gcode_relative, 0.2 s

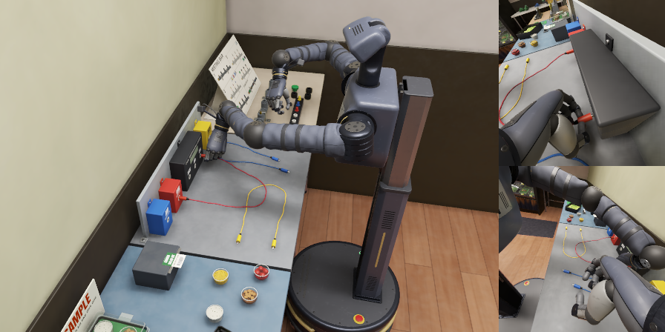R 336 -159 1050, -38 15 -91, 37 93 0, 14, tips 17 26 107, 17 68 107, 6 44 74, -10 40 66, -21 39 60. L 631 8 893, 37 -8 -93, 12 -98 14, 1, tips 17 -35 105, 19 -57 107, 6 -45 63, -10 -43 56, -22 -42 50. Base. Camera 144 1410 1985, 17 -77 -61, -98 -21 0

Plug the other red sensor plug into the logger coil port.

T1 G91 G1 X0.0 Y0.0 Z0.0 A0.0 B0.0 C0.0 S14.3
T2 G91 G1 X3.2 Y-0.1 Z-0.2 A0.0 B0.0 C0.0 S0.5
